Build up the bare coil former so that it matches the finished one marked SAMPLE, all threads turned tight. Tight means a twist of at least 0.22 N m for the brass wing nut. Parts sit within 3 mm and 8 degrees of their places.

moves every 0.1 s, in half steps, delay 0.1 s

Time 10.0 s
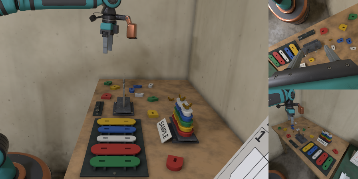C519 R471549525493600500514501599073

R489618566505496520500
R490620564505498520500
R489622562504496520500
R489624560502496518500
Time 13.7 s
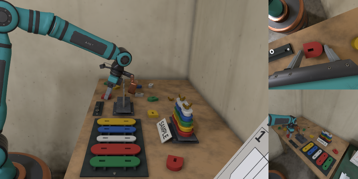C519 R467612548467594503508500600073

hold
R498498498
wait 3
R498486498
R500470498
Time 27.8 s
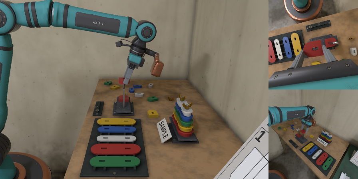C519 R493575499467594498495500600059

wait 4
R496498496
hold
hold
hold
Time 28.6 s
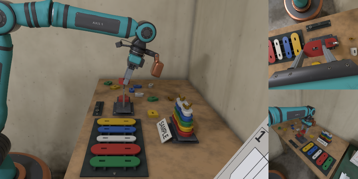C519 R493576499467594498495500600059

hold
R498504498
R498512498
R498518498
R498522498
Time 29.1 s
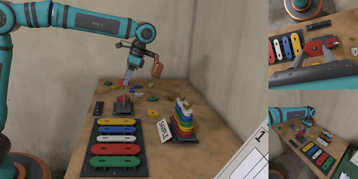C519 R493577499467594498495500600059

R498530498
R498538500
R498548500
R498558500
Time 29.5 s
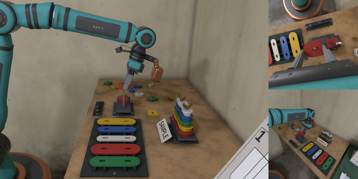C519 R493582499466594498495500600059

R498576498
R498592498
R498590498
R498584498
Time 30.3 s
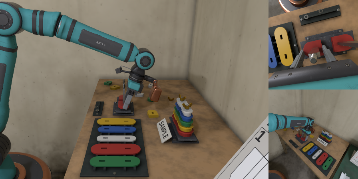C519 R493605499466594498495500600059

hold
hold
hold
R498498498500500500510
hold
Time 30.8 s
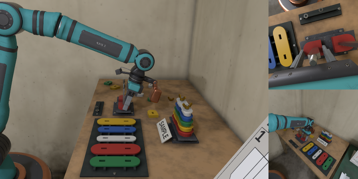C519 R493606499467594498495500600066

hold
hold
R496490498
R498476498
R498448498
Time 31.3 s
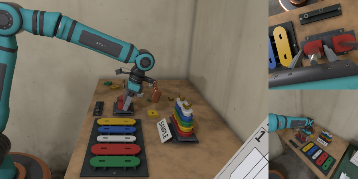C519 R493605499466594498495500600069

R498414500
R498382500
R498362500
R498360496
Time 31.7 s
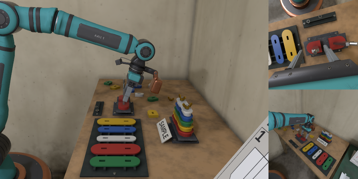C519 R493592499467594498495500600069

R499374490
R500404466
R505438430
R509472394500500500493
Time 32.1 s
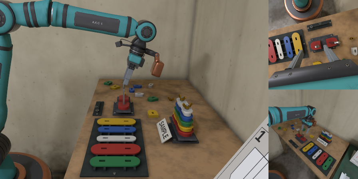C519 R493573497467594498495500600069

R511500366
R511520354
R512534350
R512544350498500498500
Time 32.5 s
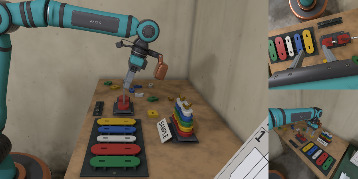C519 R495573476467594499495499600062

R511550352
R511556352
R511560354500500498500
R513564357
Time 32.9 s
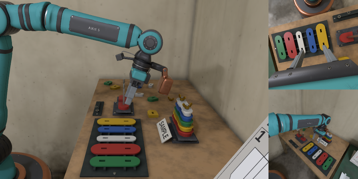C519 R498583451468595499495499600062

R510570360
R510574368498500498500
R509578378
R508574400
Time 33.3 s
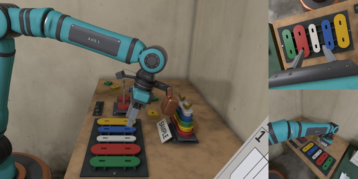C519 R500594429468595500496499600062

R506564430
R502548460
R499532482
R498518494
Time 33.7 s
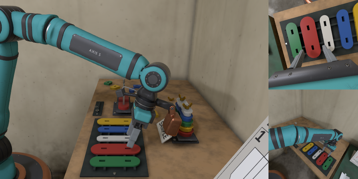C519 R501603420468595499495499600062

hold
hold
hold
hold
hold
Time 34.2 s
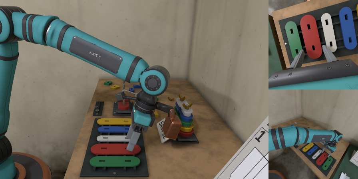C519 R501605420468595499495500600062

hold
hold
R498498504
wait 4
R498504502500500498500
R498510502
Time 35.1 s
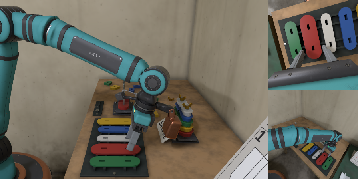C519 R501605420469595499495500600062

R498518502
R500520502
R500520502
R498516502
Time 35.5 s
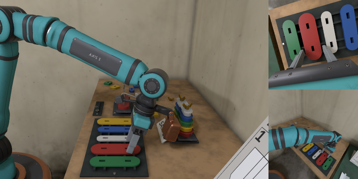C519 R501608421469595499495500600062

R498510502
hold
R498502500
R498500500500500500484
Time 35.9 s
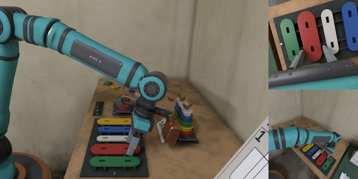C519 R501610421469595499495500600062

hold
hold
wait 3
R498486502
R498470504500502500500
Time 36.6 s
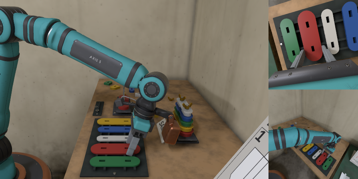C519 R501610420469595499495500600058

R497446512500510500500
R497426522500520500500
R494412544500536500500
R491406566500552500500
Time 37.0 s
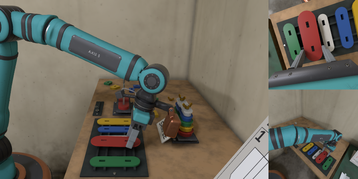C519 R500600423469595502505500600058

R487406589500562500500
R487412604500568500500
R485420617500572502500
R484428626501574502500
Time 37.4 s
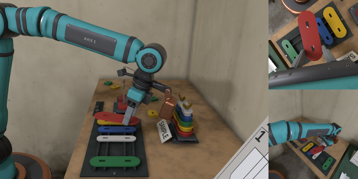C519 R499586438472595512539500592058

R485436630501574502500
R483442632502574499500
R483450635502574499500
R481456639502574499500
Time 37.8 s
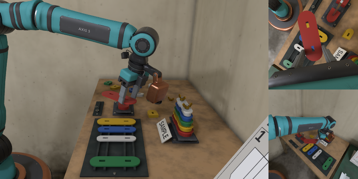C519 R496577459479595522573500569058

R483462639503574500500
R481468640502572501500
R483476636502570501500
R484484631503566499500
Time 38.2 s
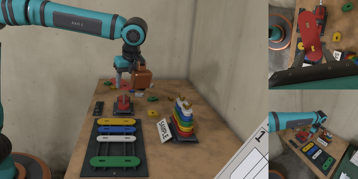C519 R494572481489595528594501535058

R486494615503556499500
R487506596502544499500
R490516569500530500500
R494524544
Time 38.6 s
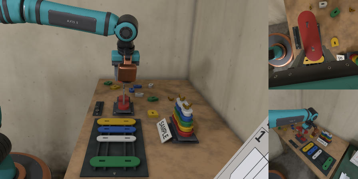C519 R492572497497595531600500508058

R496520524
R497514510
hold
hold
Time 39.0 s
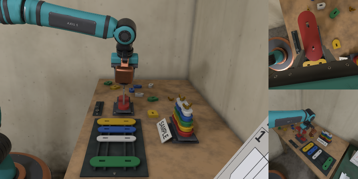C519 R492575500498595530600501505058

hold
R498498500
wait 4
R498498498
hold
hold
R498506498502500498500
R498514498
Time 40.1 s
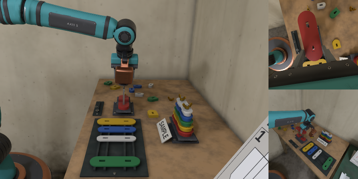C519 R492576500498595531600500505058

R498522498
R498528498
R496536498
R498544498
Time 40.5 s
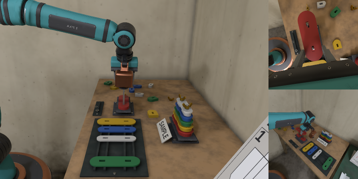C519 R492581500498595531600500505058

R498558500
R498576500
R498594498
R498592498
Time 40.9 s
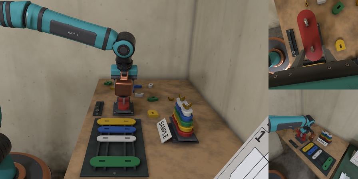C519 R492590500499595532600500505058

R498574498
R498552498
R496528498
hold
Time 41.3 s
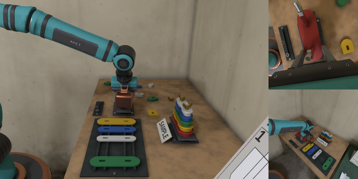C519 R492601500498595532600500506058

R498502498
R498502498
hold
hold
R498502498498500500510
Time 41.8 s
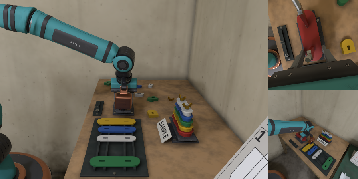C519 R492602500499595531600500505058

hold
R498500498500500500500
hold
R498496500
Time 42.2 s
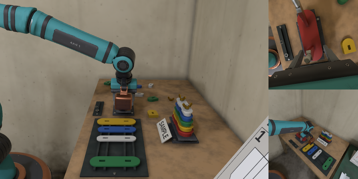C519 R492603500499595531600500505068

hold
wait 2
R498484500
R498468502500498500500
R495440510500490500500
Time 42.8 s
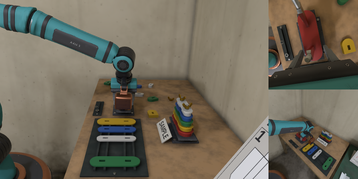C519 R492602500499595531600500505068

R493418522500480500500
R488406549500468500500
R482406576502460500500
R476424606502456500500
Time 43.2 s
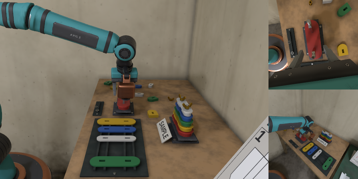C519 R491590504495595531599500517068

R472444625502454500500
R470468637502452501500
R468486641502452501500
R467504645504452502500
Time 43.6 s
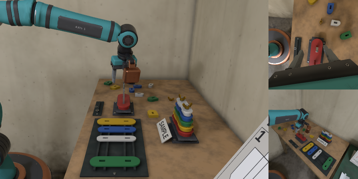C519 R486581527486595528590500544068

R468516643504454502500
R468526641503454502500
R468532640503454502500
R469540638502460501500
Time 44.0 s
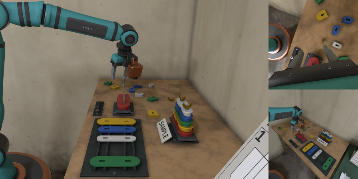C519 R482584546480595525578500563068

R470546636501468501500
R469554633501478501500
R470560630
R473566619503496500500
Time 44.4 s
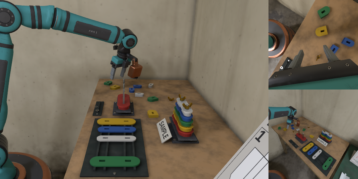C519 R477593570475594521565501576068

R475568604
R481562575
R487550547
R495536522
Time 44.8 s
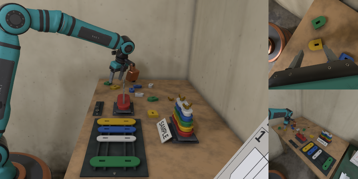C519 R474603584475594521565500576068

R498522510
hold
R497502500
hold
